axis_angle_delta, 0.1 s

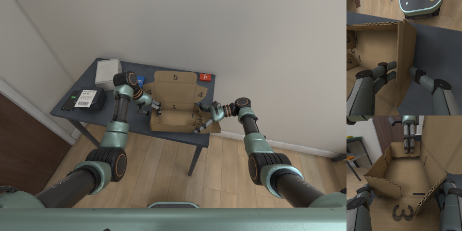R 550 -106 810, -2 94 -35, 100 2 0, 126, tips 0 -77 145, 12 78 144, -12 75 146. L 573 98 821, -2 -38 -93, 3 92 -38, 24, tips 0 19 144, 12 -23 145, -12 -23 145. Base. Head 0 55. Camera 127 -1 1444, 57 0 -82, 0 -100 0

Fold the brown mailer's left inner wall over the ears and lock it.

right position: -0.1 0.3 0.0; rotation: 0.32 0.04 0.95 0.4; gripper: 12.0; thumb: 0.0 1.0 0.4; index: 0.0 -0.6 0.3; middle: 0.0 -1.2 0.4
left position: 0.0 -0.1 -0.5; rotation: 0.98 -0.19 0.00 1.3; gripper: 0.5; thumb: 0.0 -1.3 -0.4; index: 0.0 0.7 -0.1; middle: 0.0 0.7 -0.1
base: 0.0 0.0 0.0
head: 0.1 0.0
